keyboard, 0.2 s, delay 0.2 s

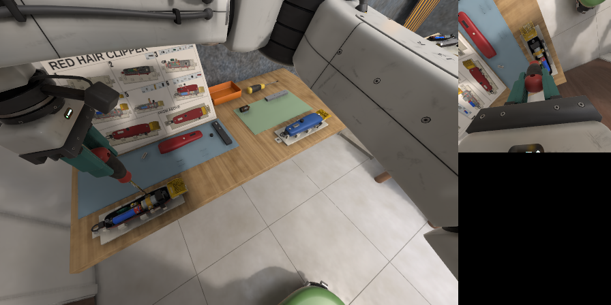R -231 241 152, 2 100 0, 23 0 -97, 31. Base. Head -28 54. Camera 1303, 0 81 58, 100 0 0

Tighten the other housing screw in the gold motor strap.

> q25 x10
